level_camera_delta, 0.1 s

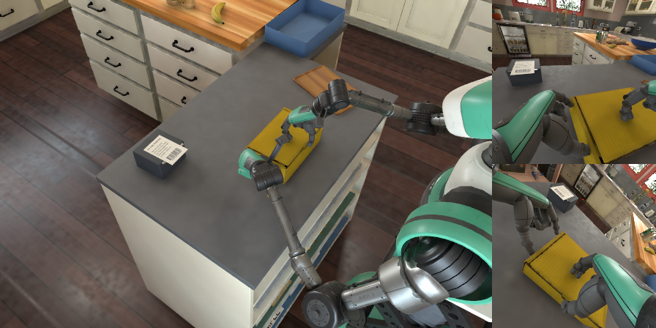R 161 916 880, 8 100 -4, -89 9 45, 52, tips 15 13 125, 23 81 126, 6 79 126, -10 41 64, -22 39 58. L 47 935 814, 38 75 55, 82 0 -57, 55, tips 15 1 125, 15 -95 125, 6 -44 74, -10 -40 66, -21 -39 59. Base. Camera 1871, 0 76 65, 100 0 0

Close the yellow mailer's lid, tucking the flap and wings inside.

R501508500496500493499t500500500i500499500m500500500r500500501l500500500 L500500500500500500499t499500500i500499500m500500500r500500500l500500500 B500500500
